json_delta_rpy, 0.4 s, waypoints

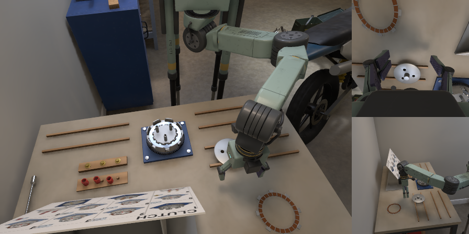R 776 116 74, -2 5 -100, 23 -97 -5, 95. Base. Camera 1059 -29 661, -63 -7 -77, -7 100 -4

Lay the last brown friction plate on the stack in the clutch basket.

{"arm": {"position": {"x": 78.9, "y": 113.0, "z": -41.9}, "rotation": {"roll": -3.0, "pitch": -1.1, "yaw": 15.9}, "grip": 1.00}, "base": {"forward": -0.2, "left": 0.1, "turn_left": 0.0}}
